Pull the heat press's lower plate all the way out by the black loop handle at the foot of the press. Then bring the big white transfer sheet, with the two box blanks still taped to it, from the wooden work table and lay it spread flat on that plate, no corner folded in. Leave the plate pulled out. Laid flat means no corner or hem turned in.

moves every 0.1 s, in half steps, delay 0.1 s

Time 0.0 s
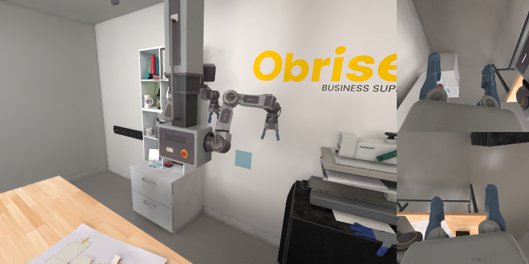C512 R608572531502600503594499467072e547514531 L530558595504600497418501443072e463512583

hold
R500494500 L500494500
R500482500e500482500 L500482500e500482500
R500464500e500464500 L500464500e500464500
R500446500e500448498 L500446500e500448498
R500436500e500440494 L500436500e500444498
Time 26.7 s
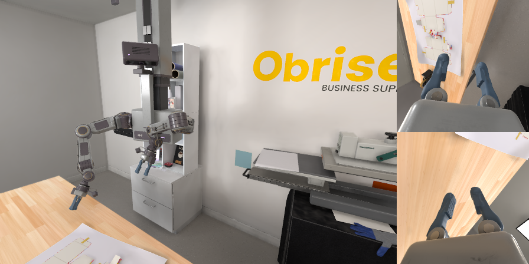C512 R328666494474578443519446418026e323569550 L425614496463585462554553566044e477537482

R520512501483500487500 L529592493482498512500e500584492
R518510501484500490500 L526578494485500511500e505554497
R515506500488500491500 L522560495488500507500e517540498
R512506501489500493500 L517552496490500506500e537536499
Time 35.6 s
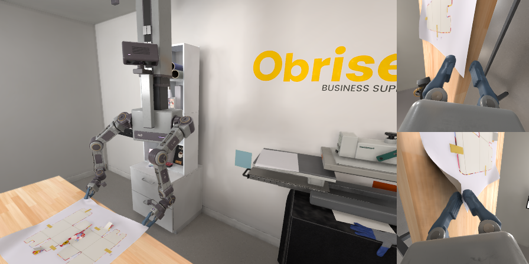C512 R322677535486550414492413451001e327596576 L430682481439549438535587535025e447592504

L487478478
L488480481
L490488483e501486488
L493494488e504492491
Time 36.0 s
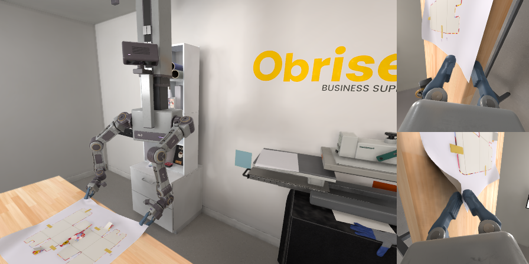C512 R322677535485550414492413451001e328596576 L428679477439550438535587535025e446588503

Le504496493
hold
L500500500500500500475
L500500500
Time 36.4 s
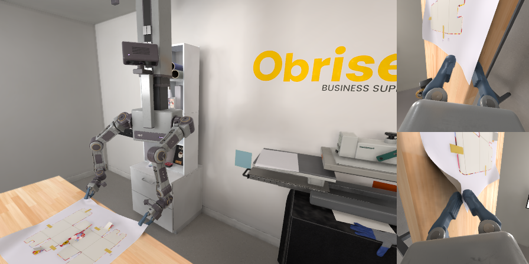C512 R322677535485550414492413451001e327596576 L428679476439550438535587535025e446587502

hold
hold
hold
hold
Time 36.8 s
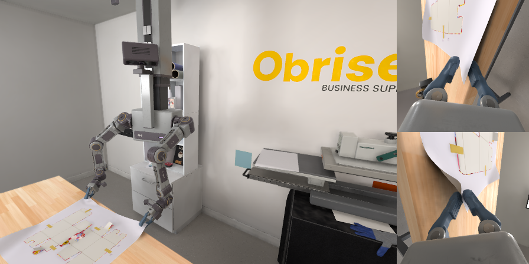C512 R322677535485550414492413451001e327596576 L428679476439550438535587535008e446587502

hold
hold
hold
hold
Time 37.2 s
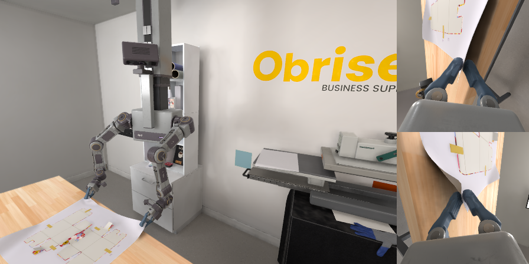C512 R322677535485550414492413451001e327596576 L428679476439550438535587535001e446587502

hold
hold
hold
hold
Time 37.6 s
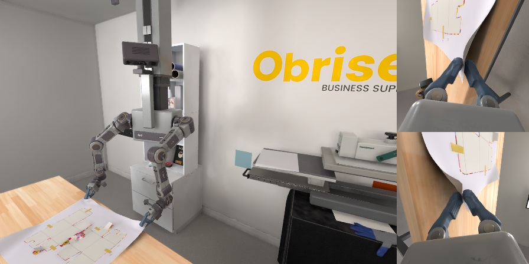C512 R322677535485550414492413451001e327596576 L428679476439550438535587535001e446587502

hold
hold
hold
hold
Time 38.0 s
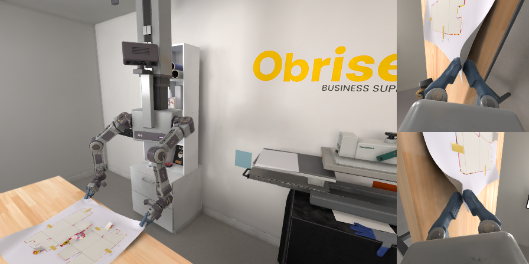C512 R322677535486550414492413451001e327596576 L428679476439550438535587535001e446587502

hold
hold
hold
hold
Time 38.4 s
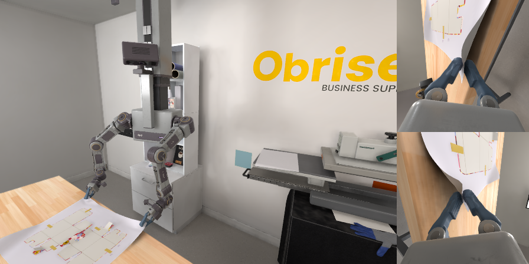C512 R322677535485550414492413451001e327596576 L428679476439550438535587535001e446587502

hold
hold
hold
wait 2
R498490500502500499500e488484507 L499490498502500499500
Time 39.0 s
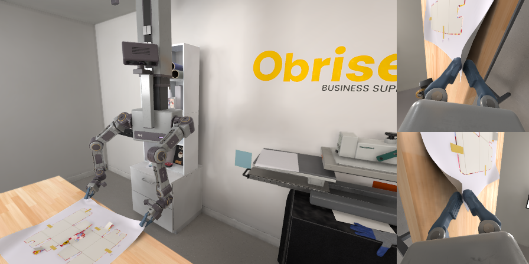C512 R322677535485550414492413451001e327596576 L428679476439550438535587535001e446587502

R497478497e477470509 L497478497
R494456490505500497500e462446511 L494456492505500497500e488454481
R493438486505500497500 L492436490505500497500e489434470
R492416482507500496500 L491412485507500496500e488412466
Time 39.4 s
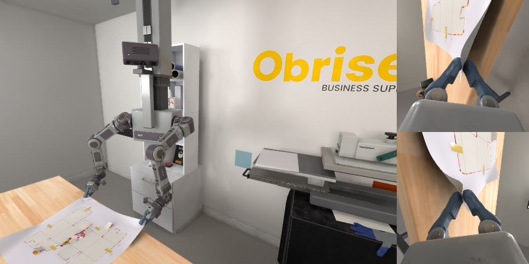C512 R321673535486551415491414449001e325592577 L427675475440551439536586537001e445584500

R491400479507498496500 L490396483507500496500e491394463
R489388479508500494500 L488386481509500496500e499384465
R489384479510500494500 L486382480509502496500e517378459
R491384479510500494500e483408574 L486380480509502496500e539372458
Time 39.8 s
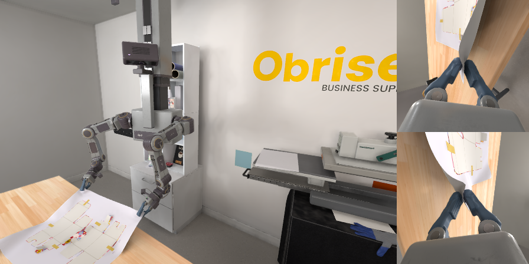C512 R319658532486556418490417445001e316575580 L426659473442556441538583541001e444569495

R498384477508500492500 L485378480509502496500
R502382469507498489500e496366484 L482376475509502496500e565358473
R490372465508500492500e504350466 L479374468509502498500e560354492
R475364461509502496500e522334431 L477370459509502498500
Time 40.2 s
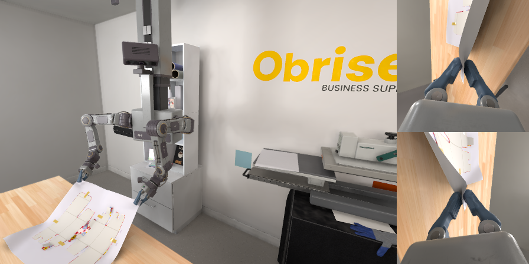C512 R320644528490559420487419443001e313557588 L424643470443560443540580544001e450548489

R468364457509502498500e534346486 L477368453507502498500
R469366451509502498500e542370538 L477368445507500496500
R471364445509502498500e545400584 L478368441507500496500
R473366444509504498500 L478368439507498496500
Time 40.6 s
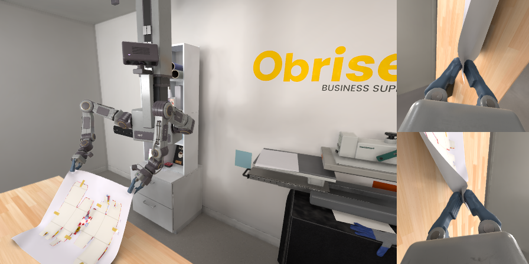C512 R316620519492563423485423439001e317532583 L420620462444563447542577548001e457526492

R474366442507502498500 L479366437507498496500
R474366440507502498500 L479366437507500496500
R476366438507502498500 L479366437507500496500
R487368437507500498500 L487370439507500496500
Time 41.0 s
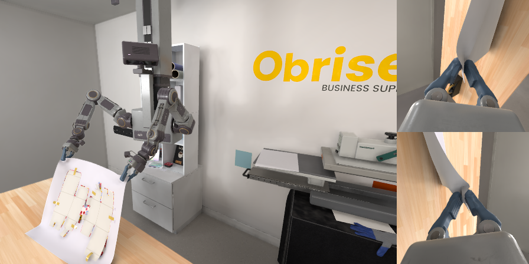C512 R312599510492566425483425436001e325517588 L416599452445567449544574551001e462510502

R499374440507500498500 L497372439
R521382443505500497500 L519380441
R544392447 L541390442502500499500
R572400450500502498500 L568400445500502498500
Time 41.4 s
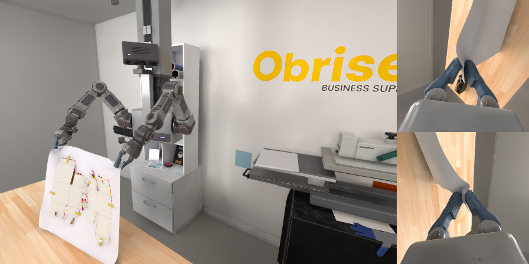C512 R312579501493569428482428433001e338503581 L417579442446569451545572553001e468502509

R592408453500502500500 L588408448500502500500e561482513
R608414455 L602414449e563486512
R616418457498502501500 L607416451498502501500e566492509
R618420458 L612416450498502501500e569496503
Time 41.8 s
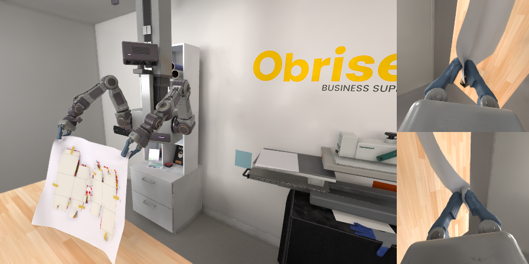C512 R326564494492569428481428433001e360493571 L430565434446569452545572553001e477499511

R500500500500500500500e500500500 L500500500500500500500
Re437500521
hold
hold
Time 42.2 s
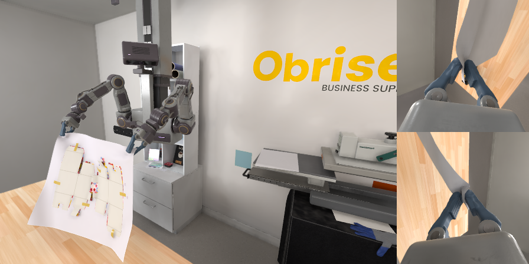C512 R331561492491568428481428434001e372491566 L434561432445569452545572552001e481498511

hold
hold
hold
hold
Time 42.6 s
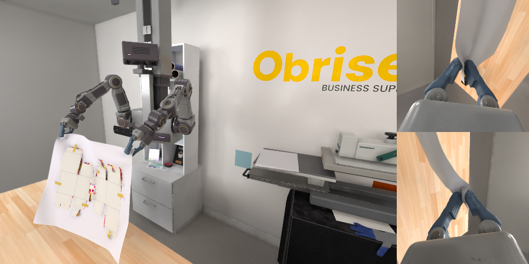C512 R328563493492569428481428434001e368491568 L432563433446569452545572553001e480498511

hold
hold
hold
hold
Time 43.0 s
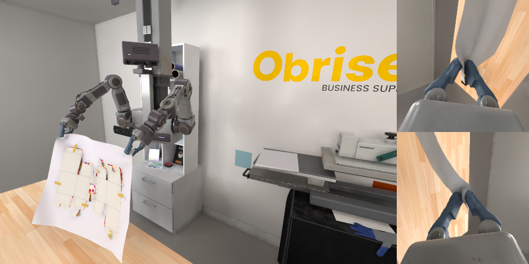C512 R328563493492569428481428434001e368491568 L432563433446569452545572553001e479498511

hold
hold
hold
hold
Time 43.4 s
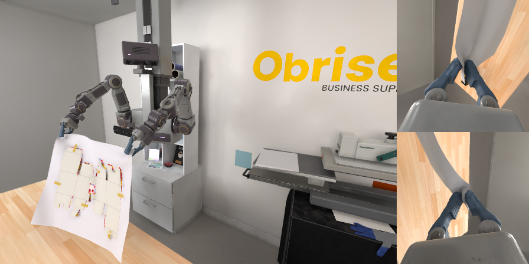C512 R328563493492569428481428434001e368491568 L432563433446569452545572553001e479498511

hold
hold
hold
hold
hold
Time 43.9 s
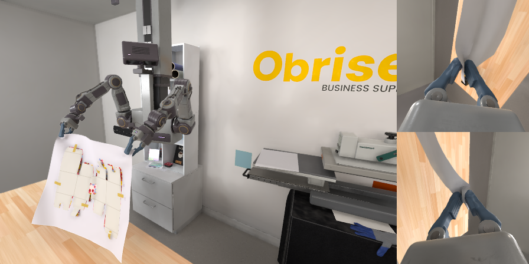C512 R328563493492569428481428434001e368491568 L432563433446569452545572553001e479498511

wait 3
R509498490e517502484 L511498490
R521496474498500501500e534506465 L522496477498500500500
R539494452497498503500e550510449 L544494457496498501500
R557492430495498503500e555512446 L561492439495498503500
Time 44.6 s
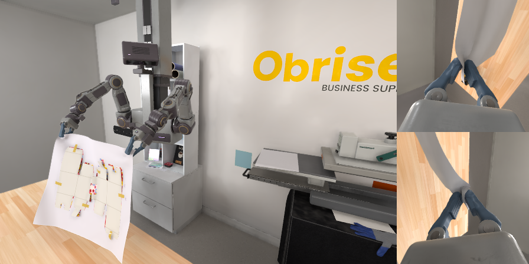C512 R330562491491568427481427434001e370492566 L434563431446569452545572552001e480499511

R571492415495496503500e549514455 L575488424495498503500
R580492405493496502500e545514460 L583486416493498504500
R580490405493496504500 L586488414493496502500
R577490408493498504500e533516467 L583488418493496502500
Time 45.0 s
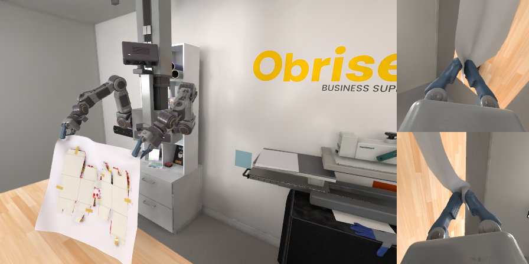C512 R339561480492567426483426435001e378494558 L443561421445567450544574551001e486503505

R565490424493498502500e516510477 L569490431493496502500
R548492442e501506488 L552492449
R529492466e495502495 L533496469
Re494500499
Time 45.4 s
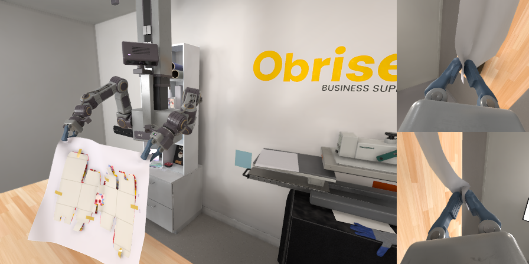C512 R350560466492564424485423437001e382496554 L455559409445564447542576549001e492510498

R506498493
R500500498498500501500
R500500498
hold
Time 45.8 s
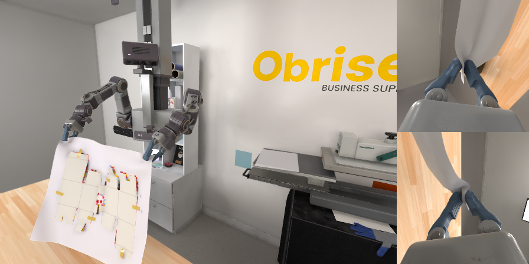C512 R351559465492564423485423438001e381496554 L457559408445564446541577549001e493511497

hold
hold
hold
Re467494514
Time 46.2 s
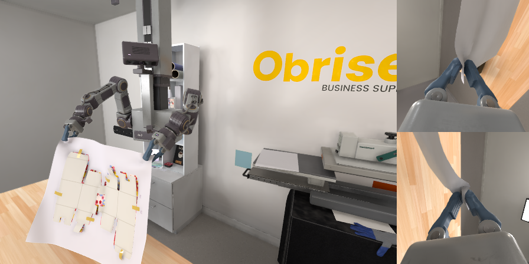C512 R351559464491563423486423438001e381496554 L457559408445564446541577549001e493511497

Re431490528
Re402492537
Re388500535
Re384512533
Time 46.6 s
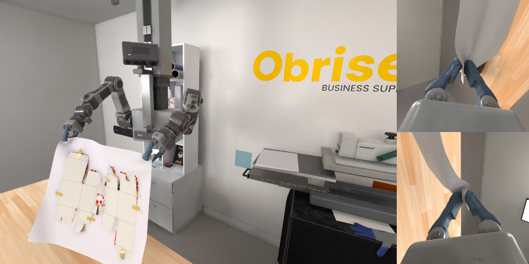C512 R351560464491563423486423438001e373495557 L457559408445564446541577549001e493511497

Re382524526
Re386536518
Re390548509
Re396556503
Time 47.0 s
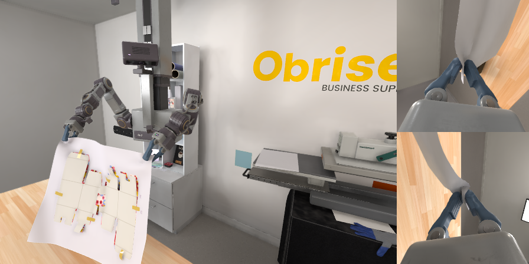C512 R351560464492563423486423438001e355497561 L457559408445564446541577549001e493511497

Re404564496
Re427554494
R496498501
R498498501
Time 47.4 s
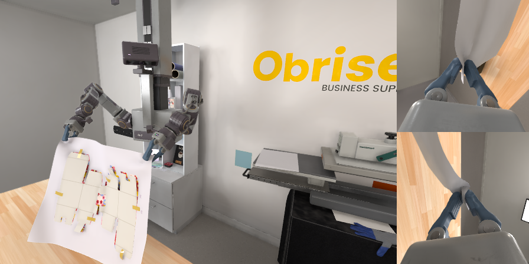C512 R351559464492563423486423438001e340506561 L457559408445564446541577549001e493511497

hold
hold
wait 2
R510486502 L506486500500502500500
R521470505500502500500 L517470498
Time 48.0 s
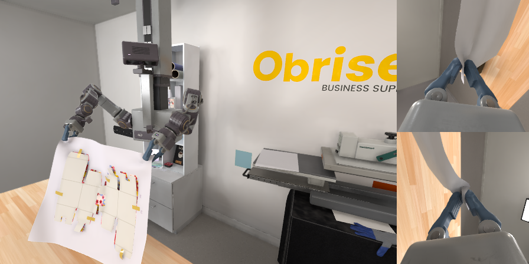C512 R351559465491563423486423438001e337508561 L457559408445564446541577549001e493511497

R543442511500504500500 L534442496500504500500
R562420518502506500500 L549418496500506500500
R577400522500508500500 L561398495500508500500
R587390524500508500500 L568390493500508500500
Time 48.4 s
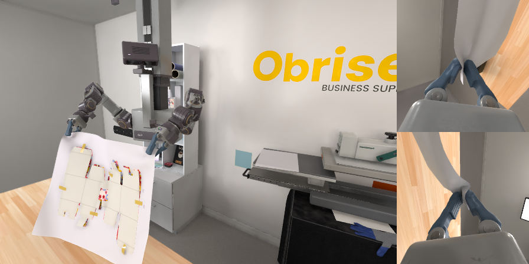C512 R356552466490563423485423438001e341504562 L461552407444564447542577548001e496511498

R587388524500510500500e564464506 L568388493500508500500
R585392524e555476493 L566392492500508500500
R569410520502508499500e546484489 L557410496500506500500
R554434516 L544434497500504500500
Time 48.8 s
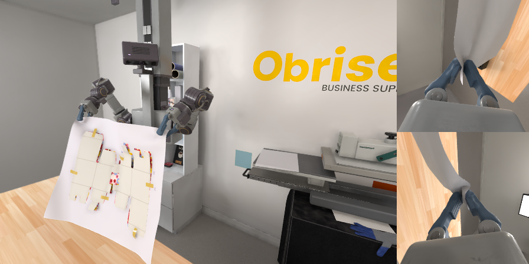C512 R369535470487563423482422439001e351498564 L471535406442564450545577546001e502516496

R533460508 L529462499
R517480504500502500500
hold
hold
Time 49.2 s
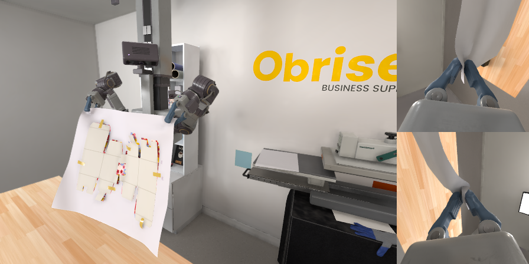C512 R376527472485564424480423439001e356496563 L476527406441564451546577545001e501521492

hold
hold
hold
R500496500 L500494500
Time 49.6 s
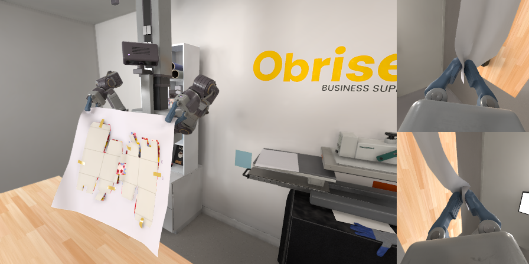C512 R376526472485564424480423439001e357496563 L477526406441564451546577545001e501521491

R500482500e500482500 L500482500e500482500
R500464500e500464500 L500462500e500464500
R500446500e502448500 L500444500e499450498
R500436500e502442500 L500436498e495448497
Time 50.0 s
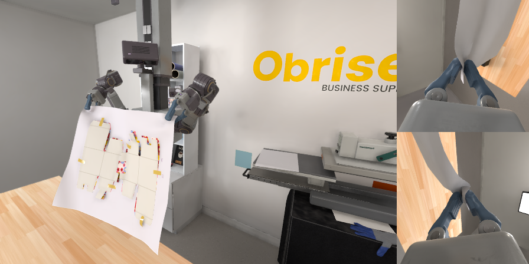C512 R376525472485564424480423439001e357494563 L476525406441564451546577545001e501519491

R498434500e504440501 L500434498e493446494
R498442500e500442500 L500444498e500442500
R500458500e496450499 L500458500e507446504
R500478500
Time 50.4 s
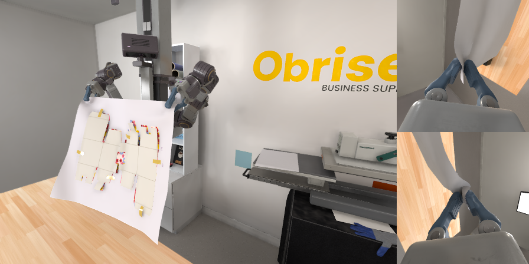C512 R376514472485564424480423439001e357485563 L477514406441564451546577545001e500511491

hold
hold
hold
hold
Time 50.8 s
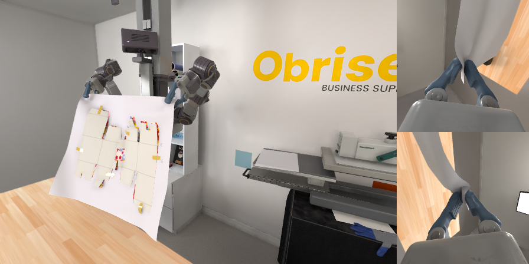C512 R376511472485564424480423439001e357481563 L477511406441564451546577545001e501506491

hold
B500501499
B500507491
B500518477
B501530462
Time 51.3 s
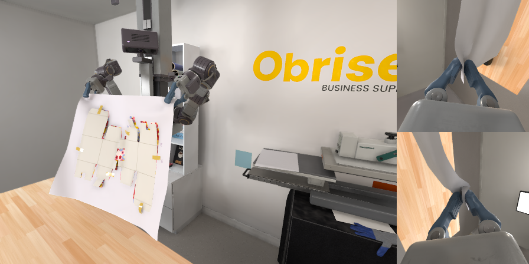C512 R376511472484564424480423439001e357481563 L476511405440564452546577545001e501506490

B502540449
B503548439
B503554432
B504557428
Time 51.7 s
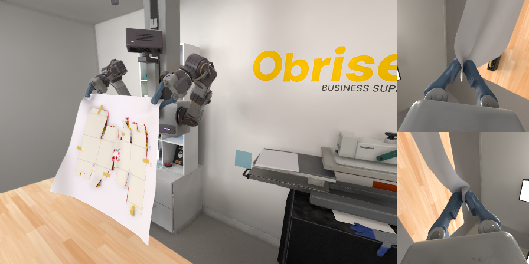C512 R377511475474564427471423443001e371481568 L466511395434564461552577538001e504506475

B504557428
B504553432
L500500500 B503547439
B502540449
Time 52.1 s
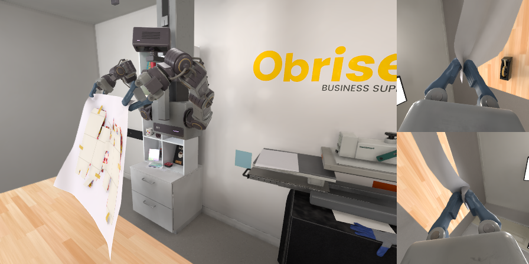C512 R380511478459564435460423450001e394481571 L450511381427564476559577526001e503506452

B501530462
B501518476
B500508489
B497507491
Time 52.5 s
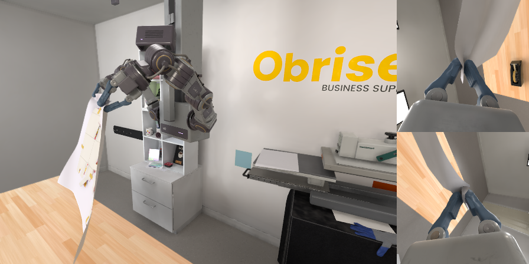C512 R381511480451564440454423456001e406481570 L439511375425564485562577518001e501506439

R500500500 B491514480
B486525463
B482535449
B480543439
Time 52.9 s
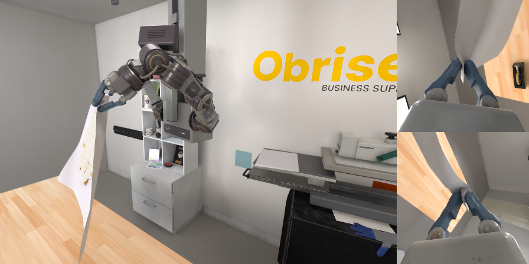C512 R384511484448564443451423459001e415481572 L435511376424564490562577515001e501506436

B478548432
B476551428
B476551427
B477549430
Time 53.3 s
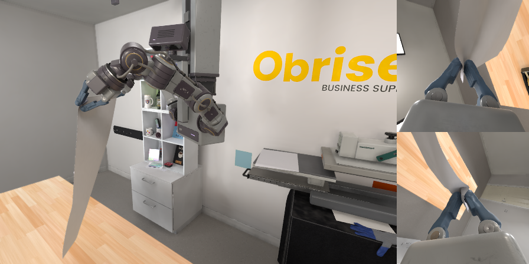C512 R394511495438564455444423469001e442481576 L423511379423564505564577502001e499506425

B480544437
B482536448
B486527460
B491518473
